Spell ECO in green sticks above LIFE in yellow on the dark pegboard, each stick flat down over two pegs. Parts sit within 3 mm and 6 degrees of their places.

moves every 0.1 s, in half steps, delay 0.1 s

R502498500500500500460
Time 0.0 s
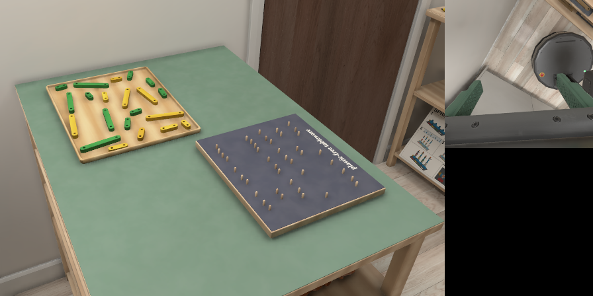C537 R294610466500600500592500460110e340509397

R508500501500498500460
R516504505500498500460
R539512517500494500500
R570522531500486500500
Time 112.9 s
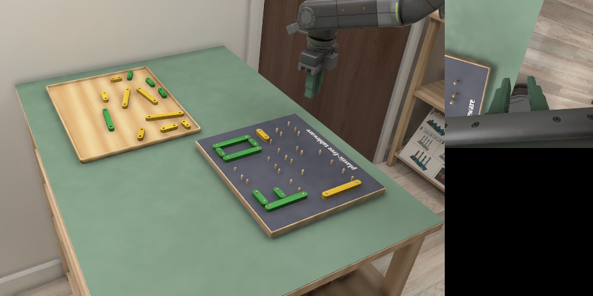C537 R563649514500600500564500577023e618551450

B508484509
B510480513
B512475516
B515471518
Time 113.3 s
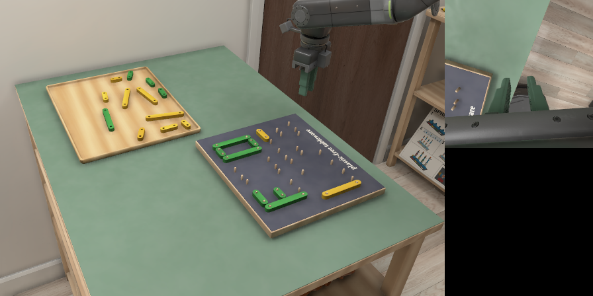C537 R559649518500600500561500579023e617551455

B517467521
B519463523
B521458526
B524455528
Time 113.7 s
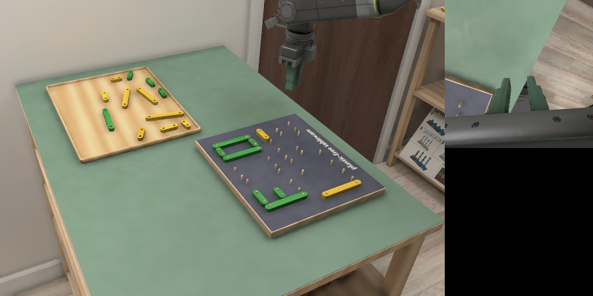C537 R550649525500600500556500583023e612551466

B526452531
B527449533
B528446534
B530443536
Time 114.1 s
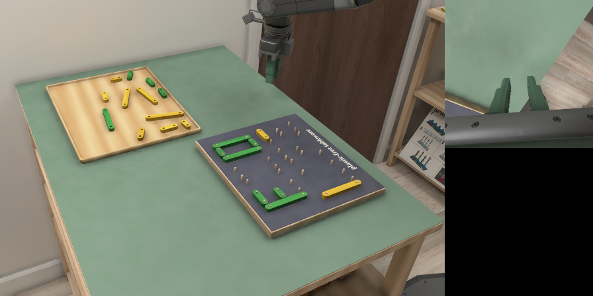C537 R536649534500600500547500588023e604551481

B532441537
B533439538
B533438539
B533437541
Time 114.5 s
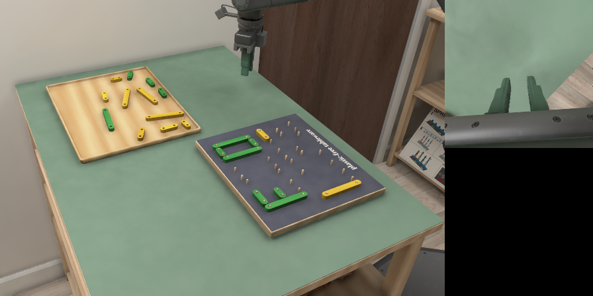C537 R519649544500600500537500593023e593551499

B534436541
B535436541
B535436541
B534437540
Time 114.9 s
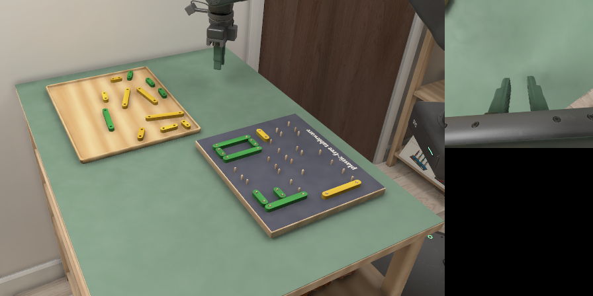C537 R499649552500600500525500597023e579551516

B533437540
B533438539
B532440538
B531442537
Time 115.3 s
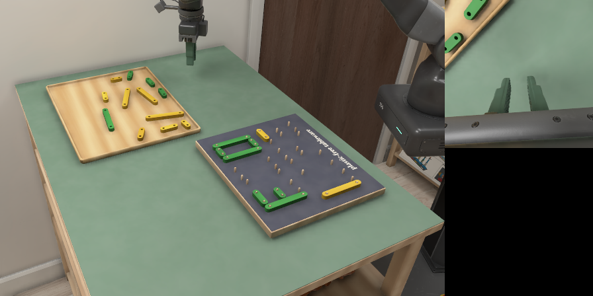C537 R479649558500600500513500599023e562551532

B530444536
B529446534
B527449532
B525452530
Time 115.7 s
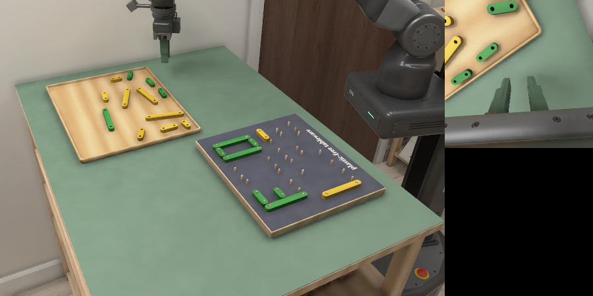C537 R461649560500600500502500600023e546551544

B523455528
B521459526
B519464524
B517468521
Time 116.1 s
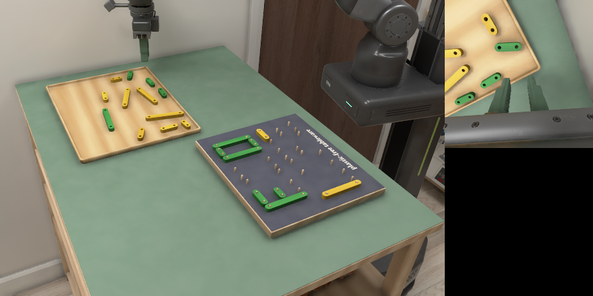C537 R446649561500600500493500600023e532551552

B514472518
B512476515
B509481512
B507486508
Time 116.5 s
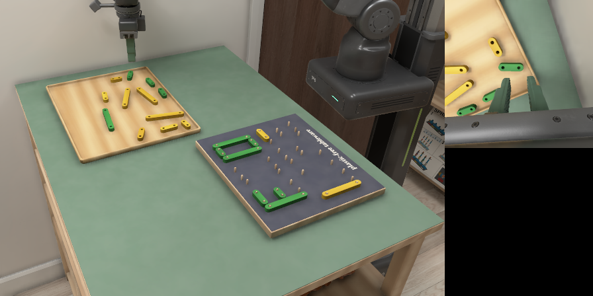C537 R438649560500600500488500599023e523551556

B505490505
B502495503
hold
hold
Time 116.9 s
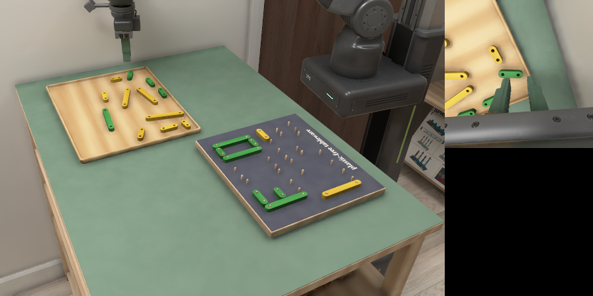C537 R435649561500600500487500599023e520551558

hold
hold
B502500501
B509500505
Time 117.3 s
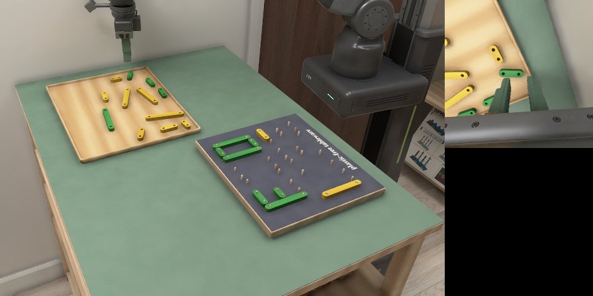C537 R435649560500600500487500599023e520551558

B518501510
B519501511
B511501506
hold
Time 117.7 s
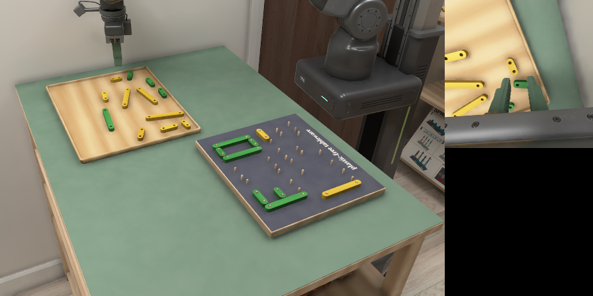C537 R429649552500600500484500599023e515551553

hold
hold
hold
hold
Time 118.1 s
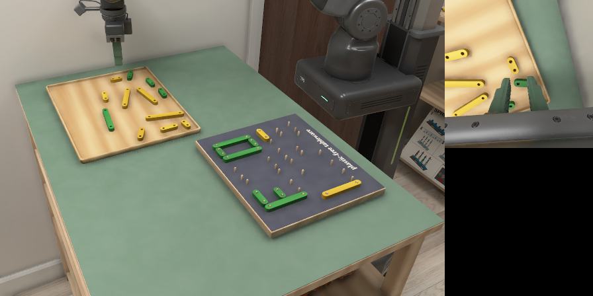C537 R430649553500600500484500599023e515550553

hold
hold
R506498500500506500500
R512498497500516500500
R526498492500536500500
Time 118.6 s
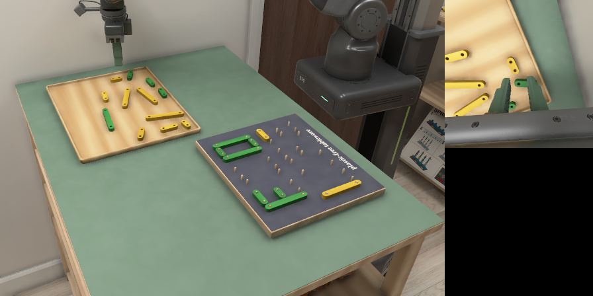C537 R431649553500600500488500599023e515550553

R539498489500556500500
R547498487500568500500
R549498487500574500500
R551500486500578500500
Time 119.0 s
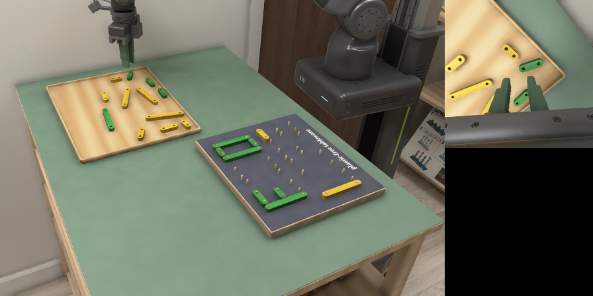C537 R439649550500600500531500595023e519545552

R551502486500578500500
R547506487500572500500
R541512489500564500500
R528518492500544500500
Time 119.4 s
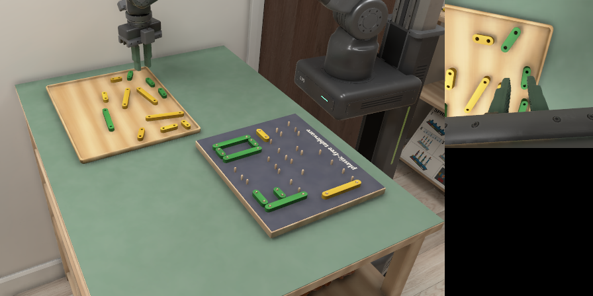C537 R449650547500600500577500564023e525539550

R516522495500522500500
R508514499500508500500
hold
R502498500
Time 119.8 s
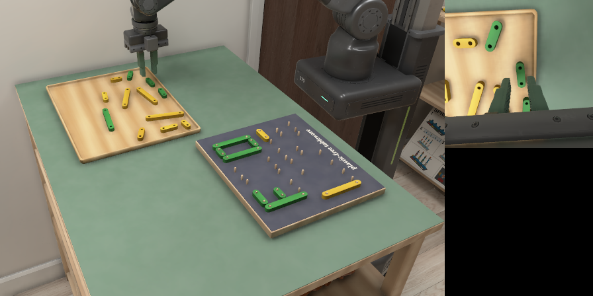C537 R452654547500600500586500551023e526538549

hold
R502502500
R500516500
R500530500
R500532500
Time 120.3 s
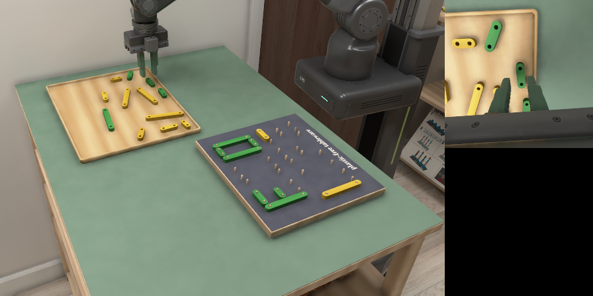C537 R452655547500600500586500551023e525539549

R502526500
R504514500
R502504500
hold
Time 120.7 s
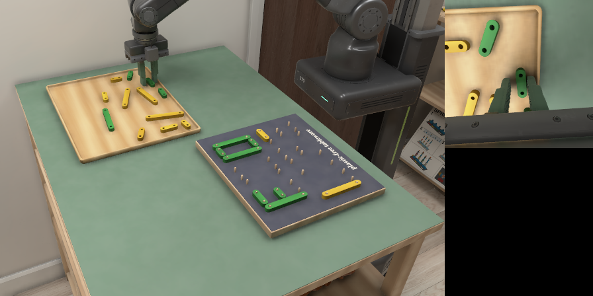C537 R452661547500600500586500551023e522542548

R502498500498500500476
hold
hold
hold
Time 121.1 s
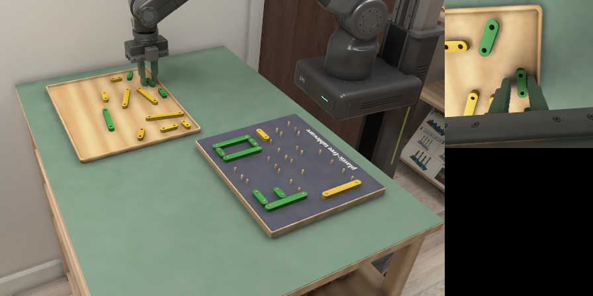C537 R452661547500600500586500551023e522542549

hold
hold
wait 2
R502478500
R502458500
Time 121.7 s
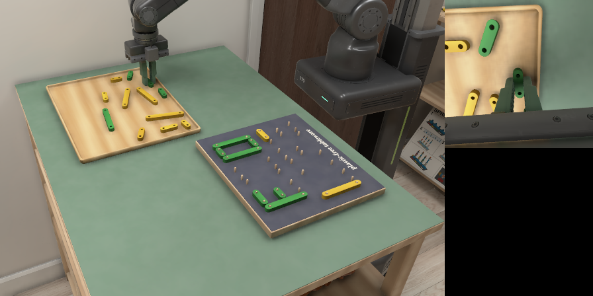C537 R452661547500600500586500551012e522542549

R510452493
R519458479
R539466451
R559474426502502500500
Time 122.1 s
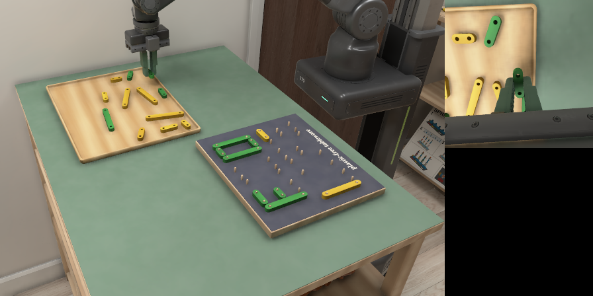C537 R454652544500600499586500551012e527537549

R574484407
R581492398
R583498396498502500500
R583500396
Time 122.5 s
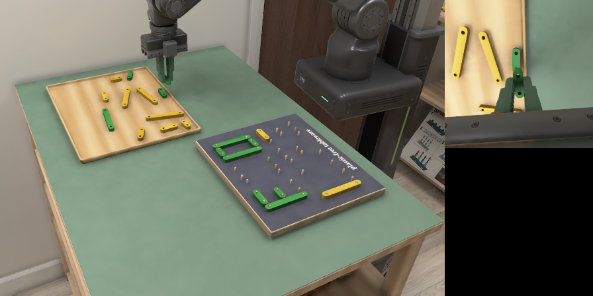C537 R468649525500600501587500550012e538530540

R583500398
R581498398
R581498396
R583500396500502500500
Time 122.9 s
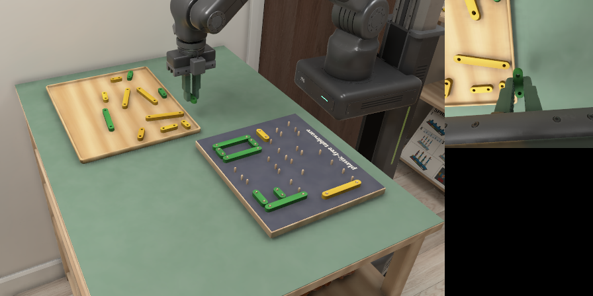C537 R486649502500600500587500549012e549527530

R581498398
R581498398
R581498398
R581500398498502498500
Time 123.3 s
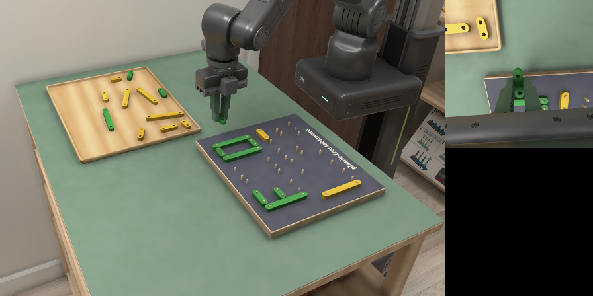C537 R505649479499600501587500549012e560527519

R581500398
R581498398
R581498400
R580500402498502500500
